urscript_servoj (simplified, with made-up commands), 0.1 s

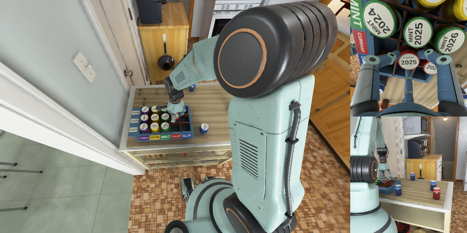R joints -23 24 110 -4 39 41, 411 178 96, -1 0 -100, 96 -27 -1, 41, tips 0 -28 146, 26 14 146, -24 14 146. Torso joints 278. Base. Head -4 58. Camera 41 205 684, 53 -4 -85, -7 -100 0
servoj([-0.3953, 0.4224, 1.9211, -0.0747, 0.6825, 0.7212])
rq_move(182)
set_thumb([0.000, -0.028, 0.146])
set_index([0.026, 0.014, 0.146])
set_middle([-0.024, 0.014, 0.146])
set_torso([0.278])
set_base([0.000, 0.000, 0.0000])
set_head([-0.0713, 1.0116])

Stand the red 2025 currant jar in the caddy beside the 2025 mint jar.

servoj([-0.3948, 0.4238, 1.9196, -0.0747, 0.6826, 0.7202])
rq_move(207)
set_thumb([0.000, -0.022, 0.145])
set_index([0.019, 0.010, 0.144])
set_middle([-0.017, 0.010, 0.144])
set_head([-0.0729, 1.0098])
